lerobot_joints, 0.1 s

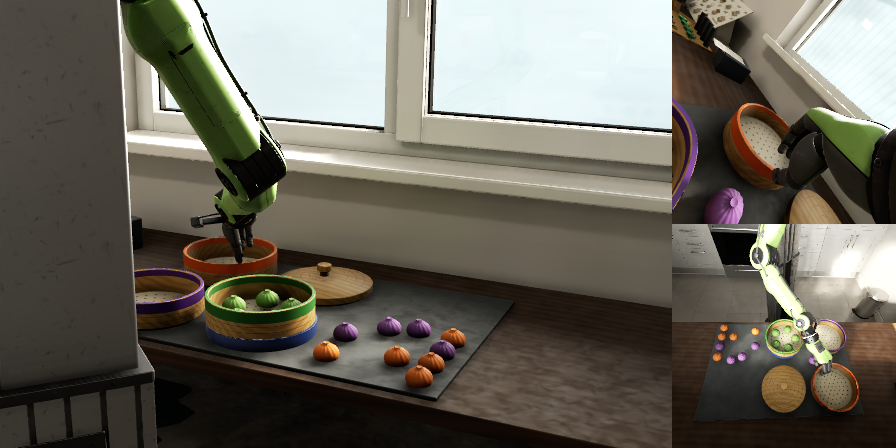R joints -5 31 72 -16 29, 481 -456 91, 29 -21 -93, 92 -21 33, 24, tips 15 27 124, 21 66 125, 4 66 125, -12 67 122. Torso joints 911. Camera -1253 105 668, 88 -39 -28, -41 -91 1
{"j1.pos": -5.0, "j2.pos": 31.4, "j3.pos": 71.8, "j4.pos": -15.8, "j5.pos": 29.3, "grip.pos": 25, "thumb_x.pos": 15.0, "thumb_y.pos": 27.0, "thumb_z.pos": 123.9, "index_x.pos": 20.6, "index_y.pos": 65.9, "index_z.pos": 125.4, "middle_x.pos": 3.9, "middle_y.pos": 66.3, "middle_z.pos": 125.0, "ring_x.pos": -12.1, "ring_y.pos": 67.4, "ring_z.pos": 121.6, "t1.pos": 911.5}

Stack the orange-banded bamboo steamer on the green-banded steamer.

{"j1.pos": -3.4, "j2.pos": 30.1, "j3.pos": 67.6, "j4.pos": -13.1, "j5.pos": 27.7, "grip.pos": 25, "thumb_x.pos": 15.1, "thumb_y.pos": 27.5, "thumb_z.pos": 124.0, "index_x.pos": 20.6, "index_y.pos": 65.5, "index_z.pos": 125.0, "middle_x.pos": 3.8, "middle_y.pos": 67.0, "middle_z.pos": 125.3, "ring_x.pos": -12.1, "ring_y.pos": 67.3, "ring_z.pos": 121.6, "t1.pos": 911.5}
